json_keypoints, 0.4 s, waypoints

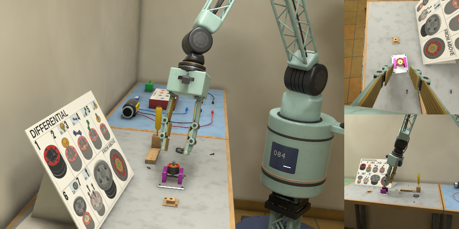R 821 -54 109, 34 13 -93, 36 -93 1, 61. Base. Camera 1839 758 584, -74 -61 -28, -65 76 7
{"arm": {"points": [779.7, -69.2, 220.9, 806.1, -16.3, 108.9, 835.1, -92.1, 109.4]}, "base": [0.0, 0.0, 0.000]}

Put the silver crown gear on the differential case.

{"arm": {"points": [649.5, -165.1, 211.1, 661.2, -106.9, 98.0, 705.3, -182.6, 97.5]}, "base": [0.0, 0.1, 0.000]}
